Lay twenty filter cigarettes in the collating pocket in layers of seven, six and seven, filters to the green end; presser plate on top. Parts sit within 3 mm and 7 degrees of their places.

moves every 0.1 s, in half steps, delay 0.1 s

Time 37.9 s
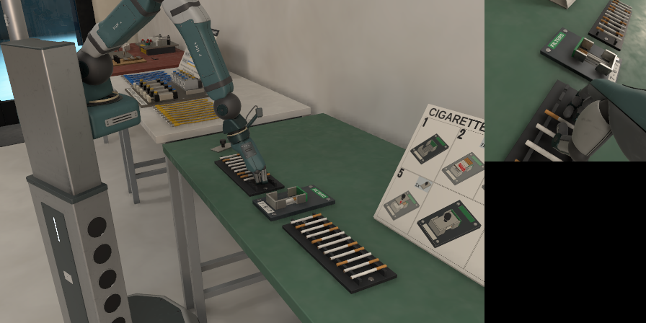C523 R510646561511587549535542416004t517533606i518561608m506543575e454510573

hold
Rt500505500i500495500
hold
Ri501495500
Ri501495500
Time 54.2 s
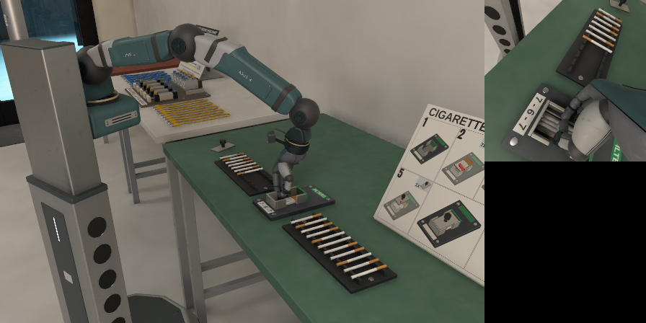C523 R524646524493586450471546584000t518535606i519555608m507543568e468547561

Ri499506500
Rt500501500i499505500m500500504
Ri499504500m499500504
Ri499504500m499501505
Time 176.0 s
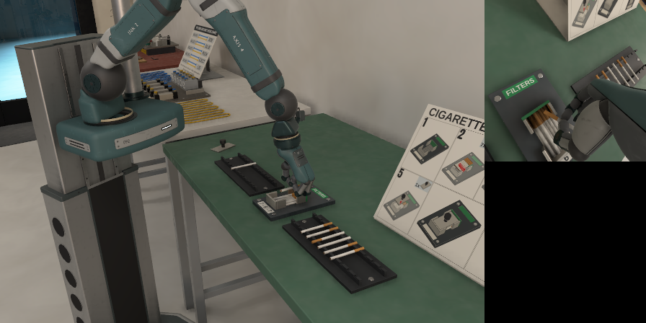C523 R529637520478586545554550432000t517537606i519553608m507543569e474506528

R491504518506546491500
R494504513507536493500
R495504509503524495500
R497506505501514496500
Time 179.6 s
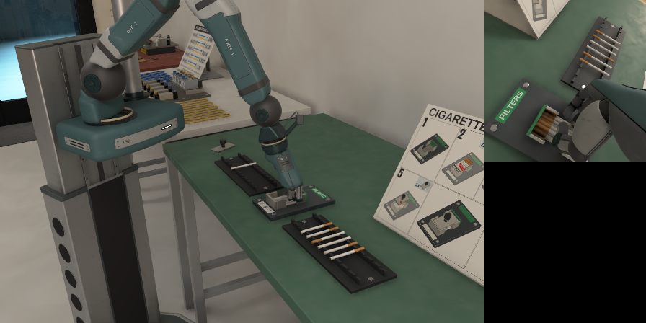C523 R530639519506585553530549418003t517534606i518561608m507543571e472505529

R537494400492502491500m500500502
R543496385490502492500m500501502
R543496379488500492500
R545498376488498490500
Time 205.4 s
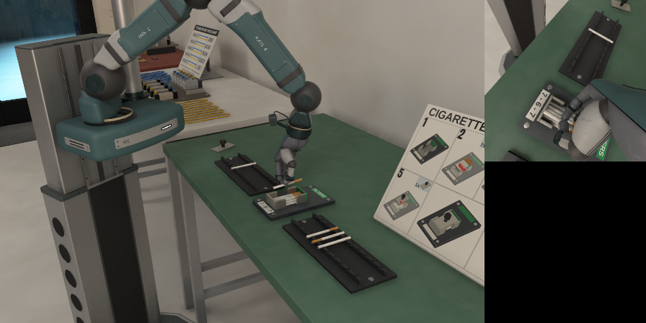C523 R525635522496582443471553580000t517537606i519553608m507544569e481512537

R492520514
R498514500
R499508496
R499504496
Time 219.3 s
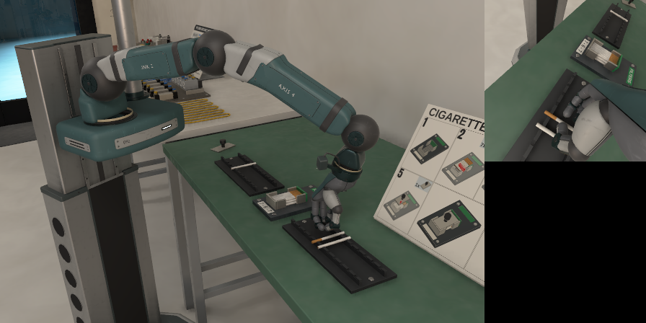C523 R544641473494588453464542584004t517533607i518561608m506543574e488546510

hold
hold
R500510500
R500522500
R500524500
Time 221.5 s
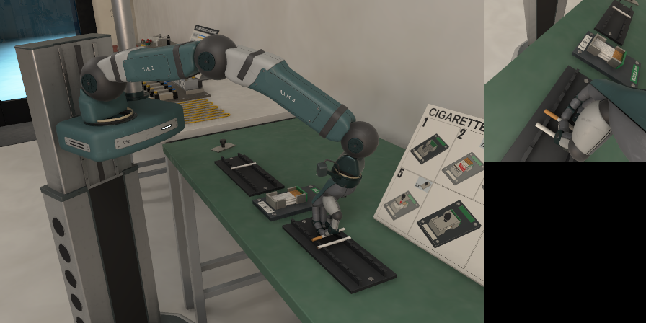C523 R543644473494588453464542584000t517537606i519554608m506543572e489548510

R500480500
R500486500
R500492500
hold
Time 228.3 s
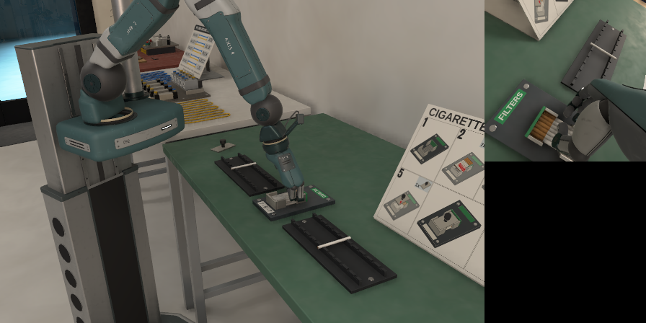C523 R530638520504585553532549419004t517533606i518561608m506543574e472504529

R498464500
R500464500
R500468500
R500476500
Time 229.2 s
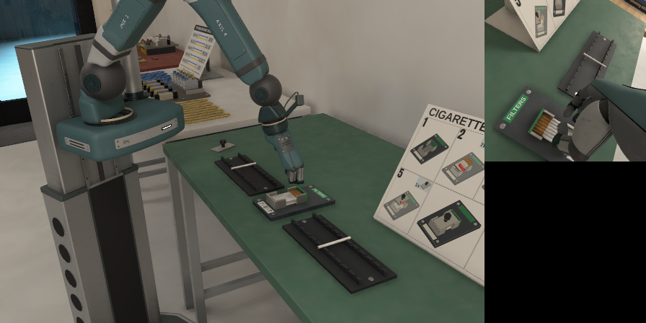C523 R530627520504585553532549419004t517533606i518561608m506543574e465498531

Rt501485514i500517515m499505522
Rt500469518i502533517m497527543
Rt499462512i504537510m498548543
R500500500t499471503i506526501m500556527
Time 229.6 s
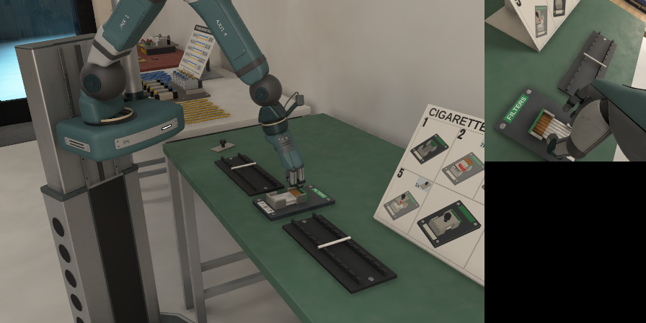C523 R530627520504585553532549419046t518511623i518587626m504556609e465498531

Rt498484498m503532509
Rm502519500
Rm501508499
Rt499509501i500495501m501494500
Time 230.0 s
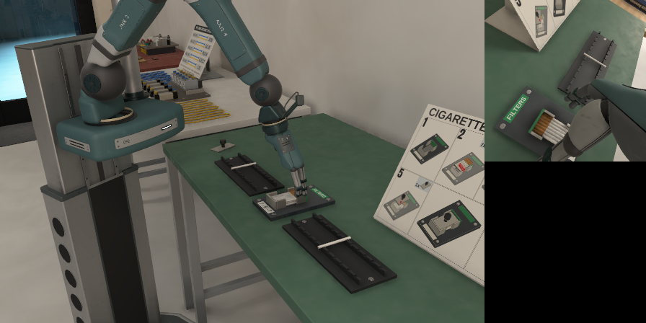C523 R530627520504585553532549419096t516489623i523605624m506602625e465498531

R499498504t499516501i500488501m500488500
R496496511500496500500t500515501i500487501m500488500
R492498522500492500500t500512500i500489500m500488500
R489498532500490500500t500512500i500490500m500488500
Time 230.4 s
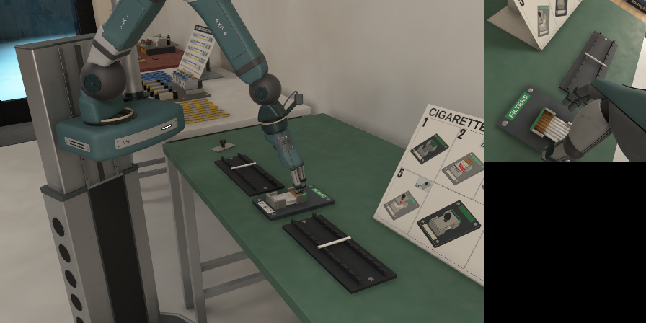C523 R529626522502585552533549419074t515504624i523592626m506592625e465497531

R493498542498486500500t500513500i500490500m500488500
R497500551498480500500t500512500i500490500m500488500
R503502564498476498500t500510500i500489500m500488500
R510502578498472498500t500507500i500488500m500495500
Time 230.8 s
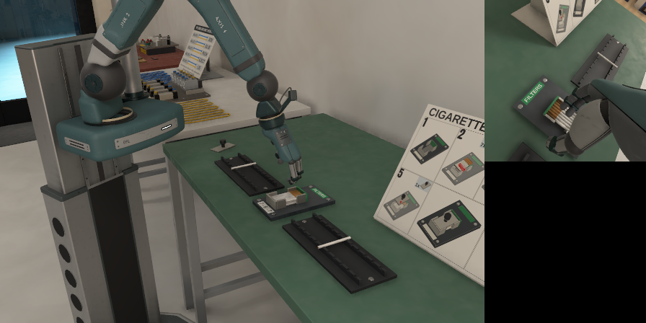C523 R528626533495586551545547425042t515519625i523578626m506574625e464496537

R508504592498466498500t500502500i500494500m500495500
R504506605498462498500t500499500m500499500
R498506614498460498500t500503499i500498499m500496499
R493504621498458498500t500502500m500499500
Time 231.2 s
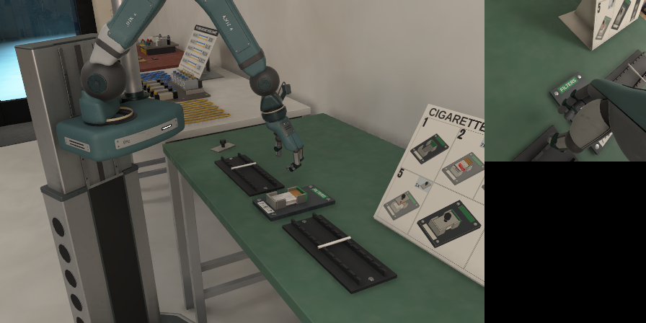C523 R528627552484587546563545437035t515521625i523572626m506571625e466496544

R486506626498456498500t500503499i500497499m500498499
R478506628498456498500t500502500i500498500m500499500
R470506627497456496500t500500501i500500501m500501500
R462506627497456496500t500499501
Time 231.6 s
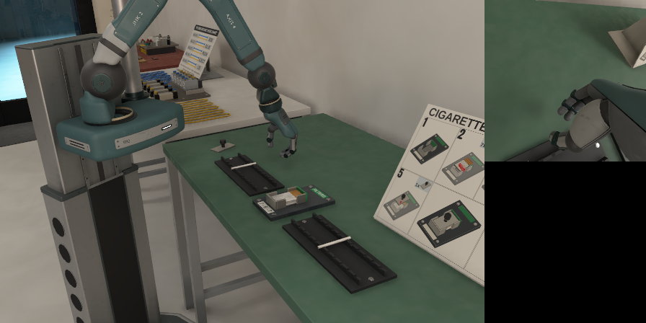C523 R524629577471588537581543460029t515525624i523569625m506569625e466497556

R453506626497456496500t500499500
R447506623497456496500
R440508618497456496500
R435508613499458496500
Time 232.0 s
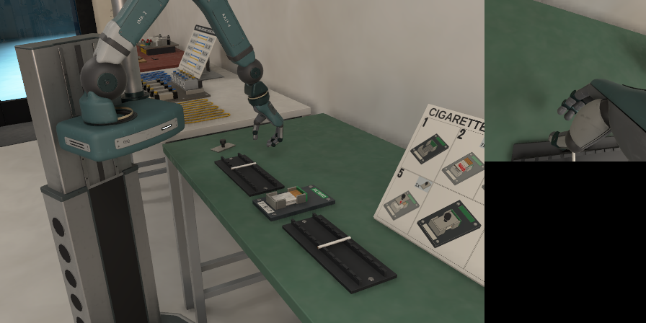C523 R514630603463590523591540489031t515524624i523570626m506570625e463498569

R431508606499460496500
R428508596497460496500
R431508583499462496500
R435508570499468496500
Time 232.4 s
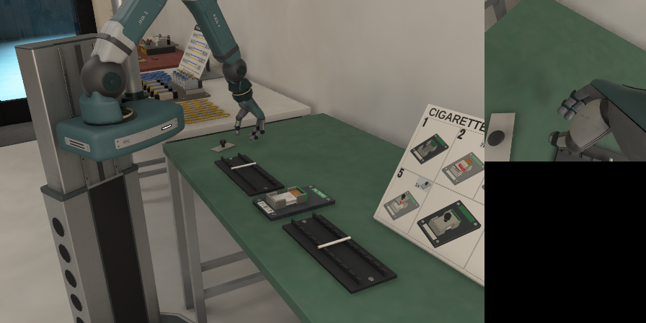C523 R500632623460591509591538517031t515524624i523570626m506570625e458499580

R443508557500474498500
R451506547500478498500
R462506537500482498500
R470506526500488498500
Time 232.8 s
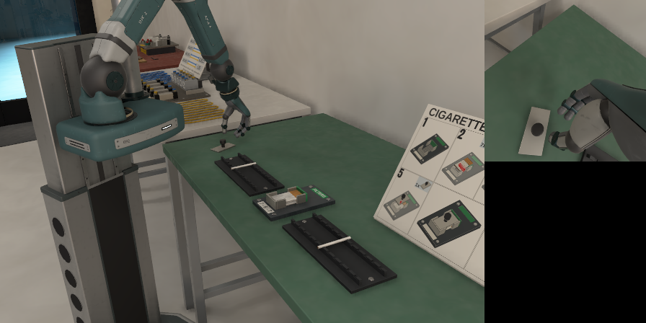C523 R489634634461592501587536534031t515524624i523570626m506570625e454500587

R478506516500492500500
R488506510500496500500
R491508506500498500500
R492510501
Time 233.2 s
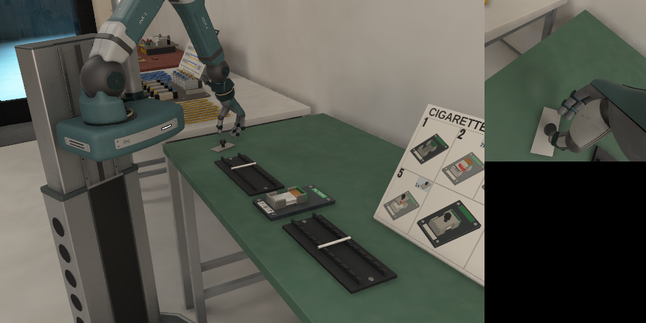C523 R485636637461592499585536539031t515524624i523570626m506570625e452501590

R496508501
R498504500
hold
hold
hold
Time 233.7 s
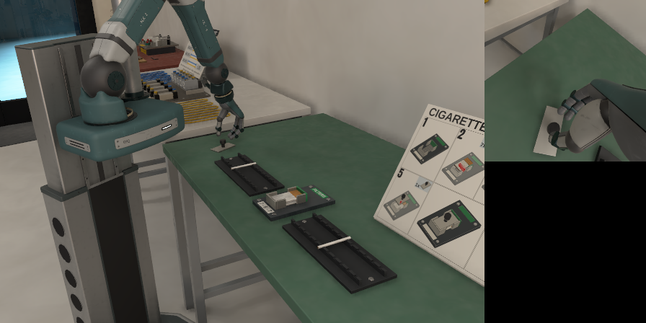C523 R484637637461592499585536539031t515524624i523570626m506570625e453502591

R495510497500490498500
R489520494499482494500
R489524496499488496500
R491522497
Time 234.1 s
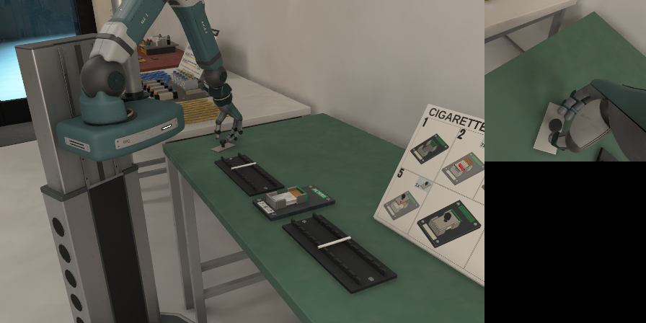C523 R483641637464593495582534546031t515524624i523570626m506570625e453504593

R491518497
R494512499
R496508499
hold
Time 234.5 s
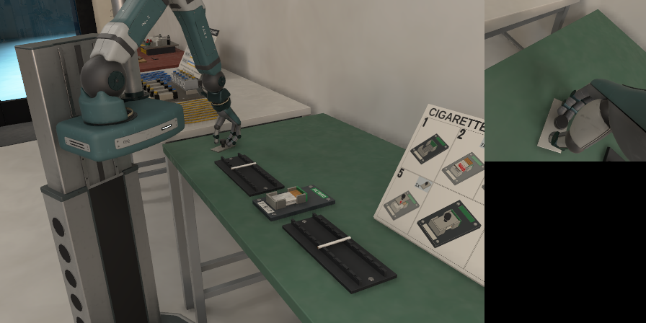C523 R481643636464593495582534546031t515524624i523570626m506570625e454505594

hold
Rt500505500i500493499m500496500
R498502500
R498502500m500496501
Rt500504500i500496500m500496501
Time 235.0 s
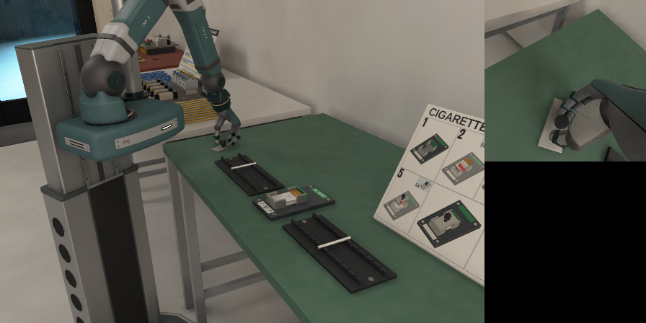C523 R481644636464593495582534546022t515528624i523564625m506566625e454505594

Rt500504500i500496500m500496500
Rt500504500i500501500m500495500
Rt500499500m500495500
Rm500495500
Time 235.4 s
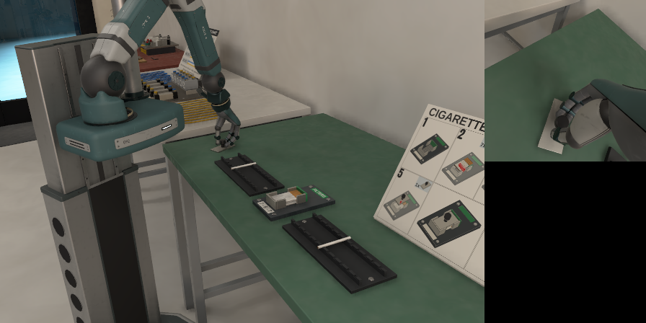C523 R481644636464593495582535546016t515531624i524563625m506561625e454506594

Rt500502500i500499500m500500499
Rt500506499i500498500m500500499
hold
Ri500498499m500498499
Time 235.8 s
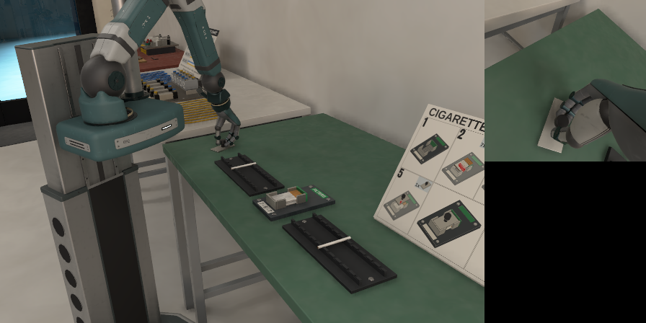C523 R481644636464593495582535546014t515532624i524563625m506560625e454506594

hold
R500494500
R500486500
R500478498
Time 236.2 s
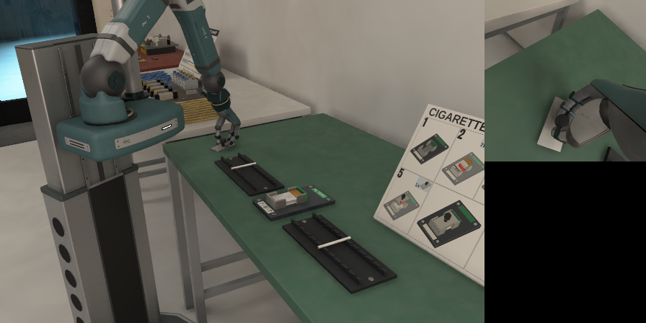C523 R481643636464593495582535546013t515533624i524562625m506560625e454505594

R500470498
R500464500
R500462502
R498470500
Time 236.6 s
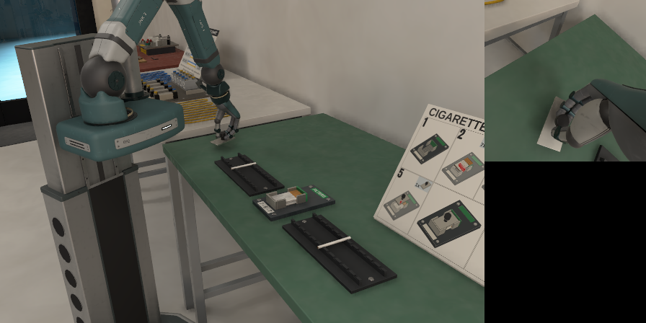C523 R481636636464593495582534546013t515533624i524562625m506559625e451501591

R500480500
R500490500
hold
hold
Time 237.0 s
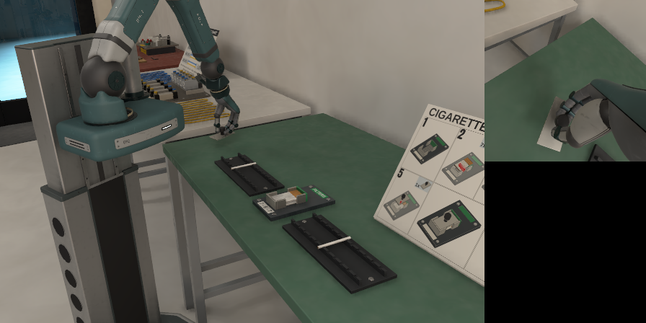C523 R481633636464593495582535546013t515533624i524562625m506559625e449498589

R502498498
R505496495
R512496490
R518496487498500500500
R525494481498502498500
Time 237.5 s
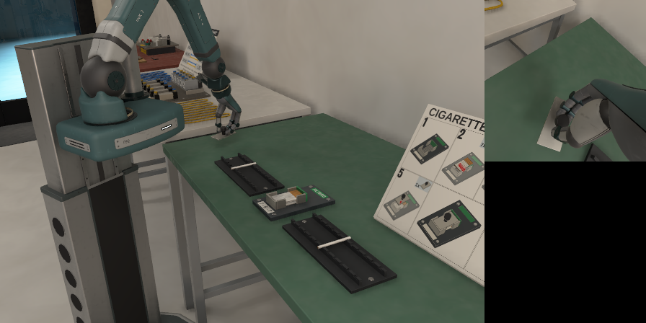C523 R483632635464593494582534546013t515533624i524562625m506559625e450498588

R530494474
R536496465498502498500t500502499
R543496458497504496500
R550496450497504496500m500499500
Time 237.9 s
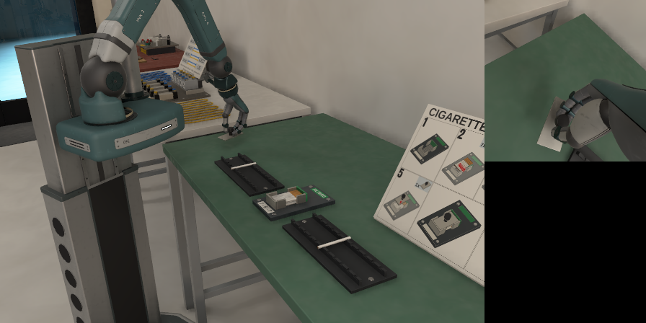C523 R490631629465593494583534543013t515533624i524562625m506559625e452498585

R555496442495506497500i500499500
R561496430495508497500
R563496420495508497500
R560496414495508497500
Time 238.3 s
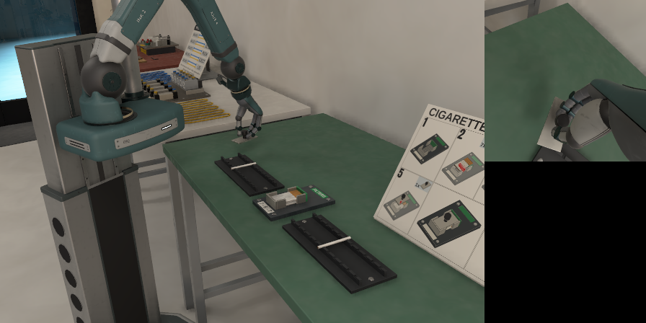C523 R502630615467594493586533538013t515533624i524562625m506560625e457497579

R557496409495508497500
R554496403495510497500
R549498400495510497500
R545498397493510497500
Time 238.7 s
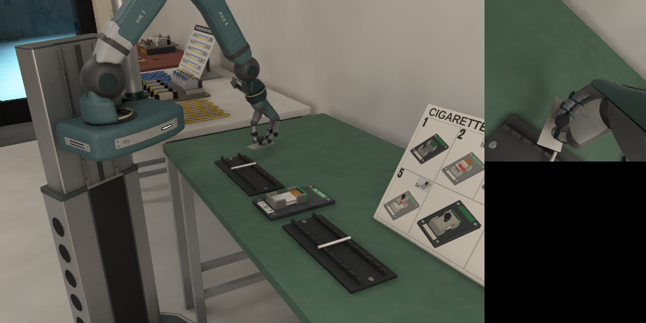C523 R514630596468594492589533531013t515533624i524562625m506560625e462497570

R540498393494510499500
R534498392494510499500m500498499
R527498392493510497500
R521498391493508497500t501501500
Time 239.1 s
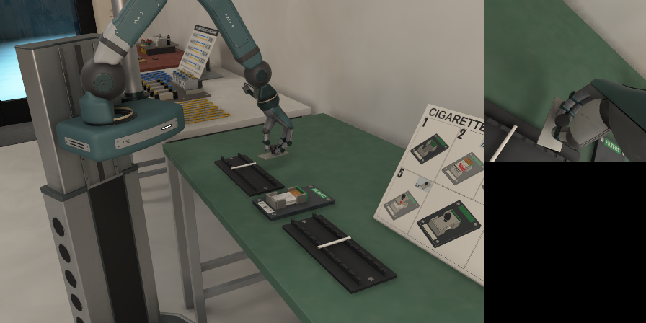C523 R522630574468594491592533523013t515533624i524562625m506559625e465497560

R516500394494508499500
R512500394494508499500i499498500
R507500399494508499500t500502500m500499500
R502500406494506499500
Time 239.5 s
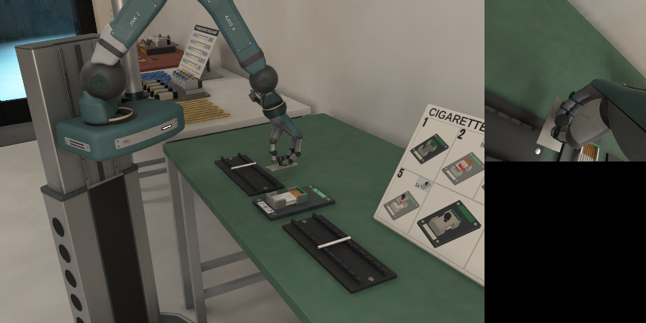C523 R525629552469594489593533516013t516532624i524562625m506559625e467497549

R497500413494504501500
R495500424496504501500
R495500436496504501500
R496502446496502501500
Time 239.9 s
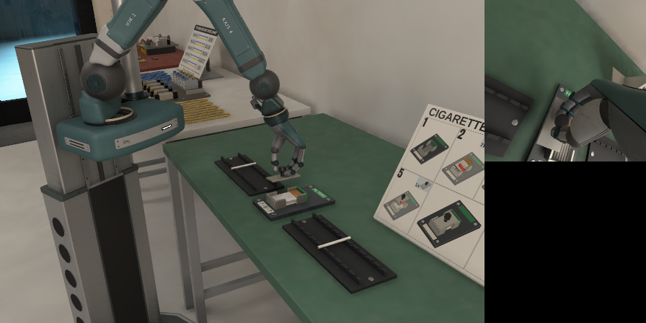C523 R525630535468594487594534511013t516532624i523562625m506559625e466497541

R500502453
R506502462498500500500
R507502470498500500500
R505504481
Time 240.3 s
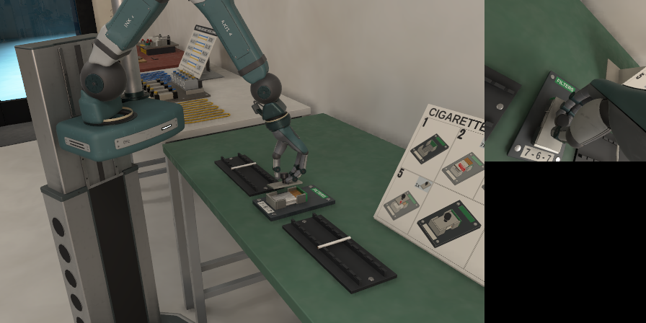C523 R525630526467593486594534509013t516532624i523562625m506559625e467498537

R504504487
R503506493
R500510498
R500508500t499502499
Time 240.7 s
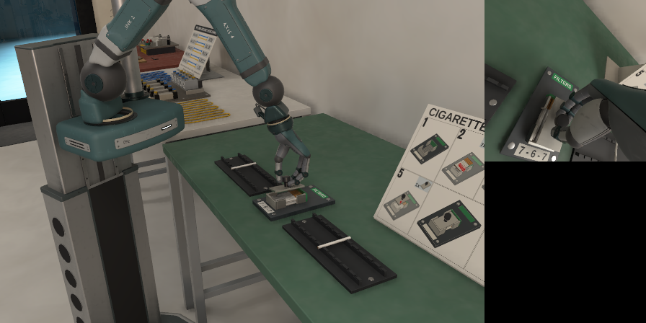C523 R526631523467593485593534509013t516532624i523562625m506559625e468499535

R500504500
hold
hold
R498506500500502498500
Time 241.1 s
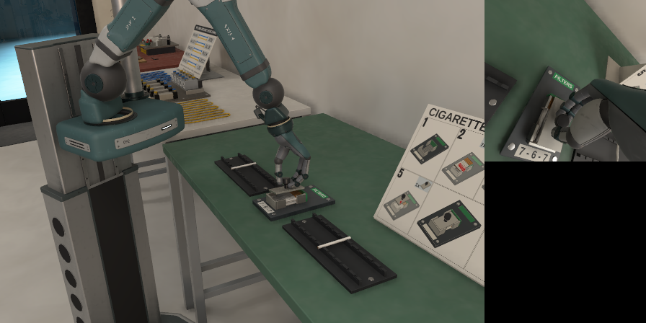C523 R526632523467593485593534509013t515532624i523562625m506559625e469500535

R498512500501504496500
R498512498
R500508498
R500506500500500500500
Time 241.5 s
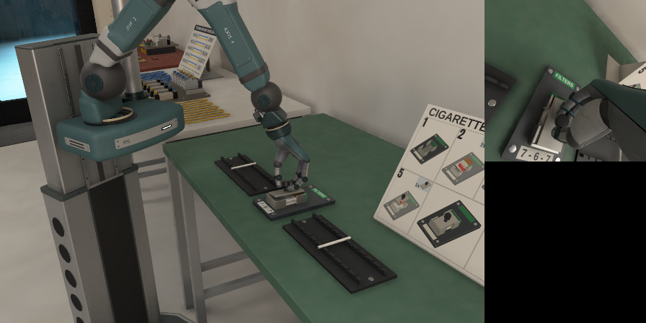C523 R526635523468594486594533507013t515532624i523562625m506559625e470501535

R500504500
R500504502
hold
R500502502
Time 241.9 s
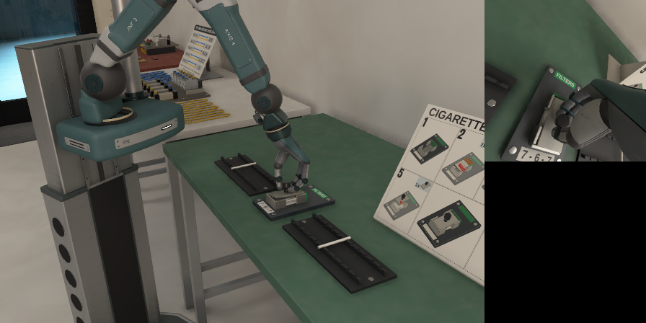C523 R526636524468594486594533508013t515532624i523562625m506559625e470501535

R498502502
R498502502
R498500502
R498502502
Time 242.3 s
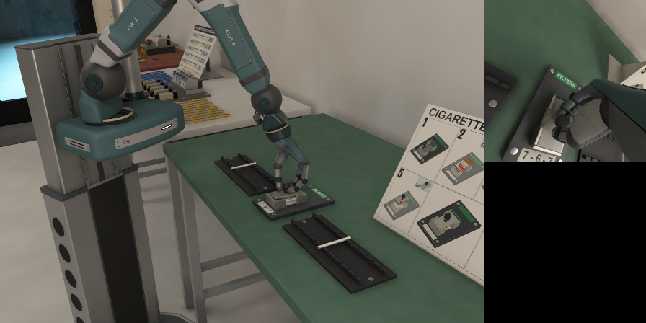C523 R526636524469594486594533508013t515532624i523562625m506559625e471502535

R498504500
R498504500
R498504500
hold
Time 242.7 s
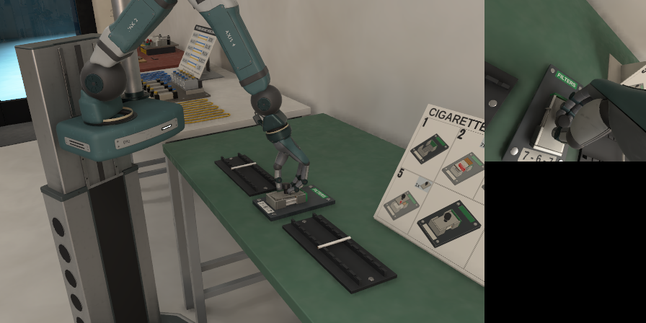C523 R526637524469594486594533508013t514532624i523561625m506559625e471502535

R500502500
hold
hold
Rt501502500
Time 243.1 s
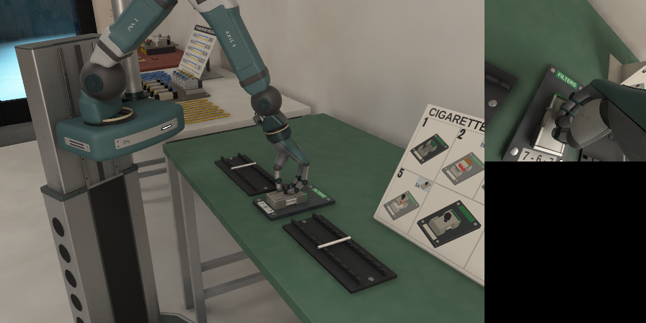C523 R526637524469594486594533508013t514532624i523561625m506559625e471502535

Rt500501500
Rt500499500i500501500m500501500
Rt500497500i500504500m500504500
Rt500495500i500506500m500506500
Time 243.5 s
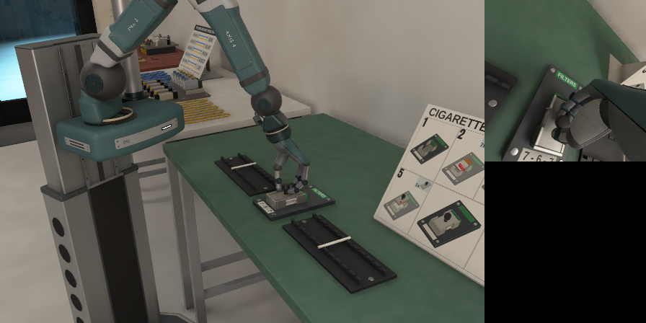C523 R526637524469594486594533508014t514531624i523561625m506560625e471502535

Rt501493500i500509500m500511500
R500500500t501495500i501510501m500510500
Ri501509501m500506500
Ri501508501m500501500
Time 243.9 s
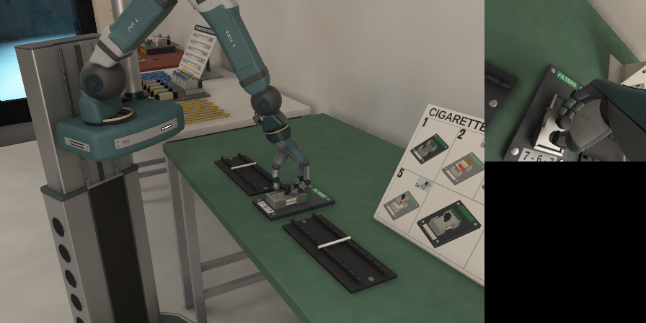C523 R526637524469594486594533508030t515525624i523567624m506571625e471502535

R502496500i501508501m500498500
R504486501t500498500i501509501m500499500
R509474503i501507501
R511464504500498500500t500497500i500501500m500503500
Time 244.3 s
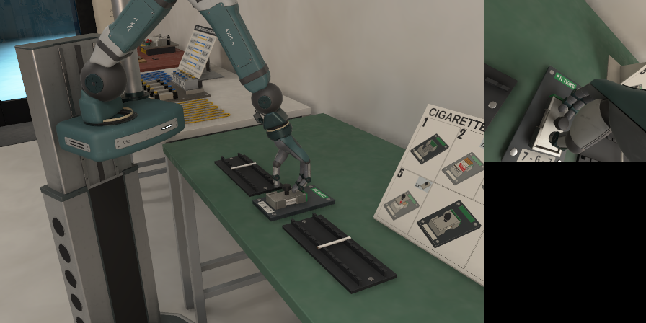C523 R527635524469594486594533508035t515524624i524576626m506570625e470501535

R509452506i500497500
R503444506500498500500t500496500i500498499m500503500
R497436505i500499500m500502500
R491434506t500496500i500501500m500503500
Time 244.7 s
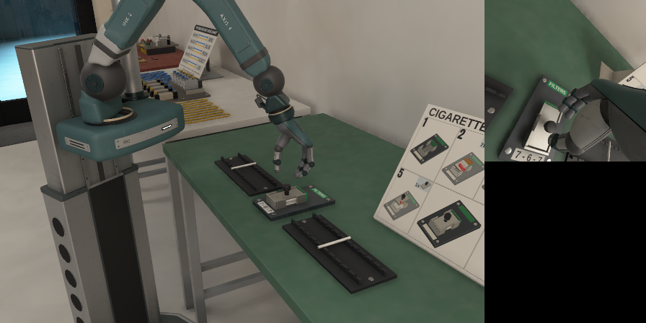C523 R528624526469594485594532509039t515520624i524575625m506574625e465496537

R487442504
R486454502
R490470502
R494484501
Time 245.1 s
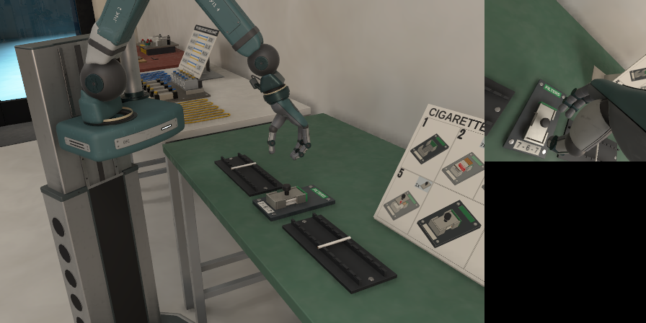C523 R525612527469594485594532509043t515517624i524576625m506576625e455490539

R498494500
R500498500
hold
hold
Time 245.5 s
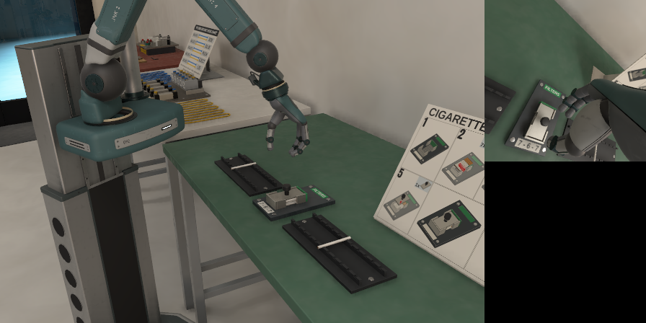C523 R525611527469594486594532509044t515517624i524576625m506576625e453489540

hold
hold
hold
hold
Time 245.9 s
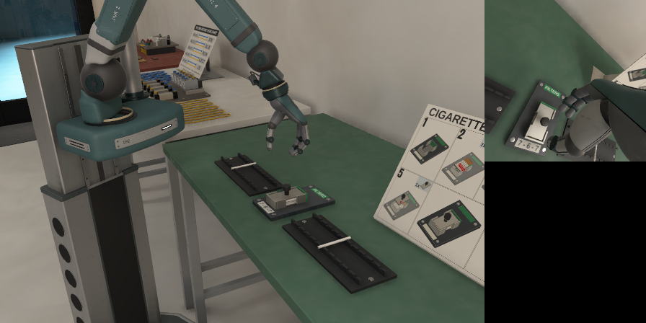C523 R525611527469594486594532509044t515517624i524576625m506576625e453489540

hold
hold
hold
hold
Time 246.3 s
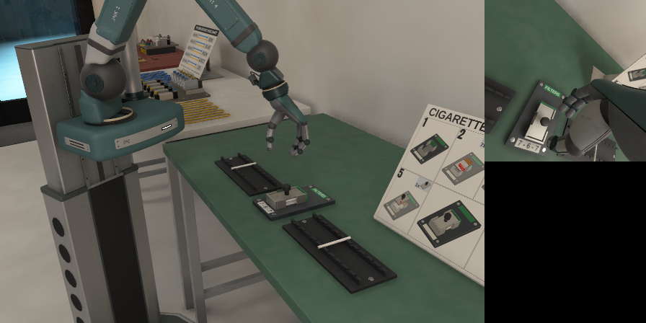C523 R525611527469594486594532509044t515517624i524576625m506576625e453489540

hold
hold
hold
hold
